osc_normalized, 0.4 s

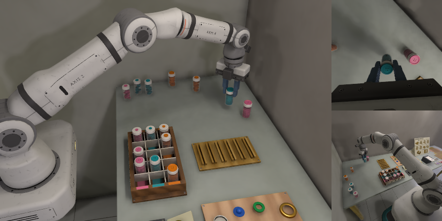R 754 212 79, 1 0 -100, 65 -76 0, 30. Base. Camera 347 -622 704, 14 78 -61, 97 -22 -5

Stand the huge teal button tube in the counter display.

[-0.249, -0.206, 0.445, 0.000, 0.000, 0.000, 0.54, 0.000, 0.000, 0.000]
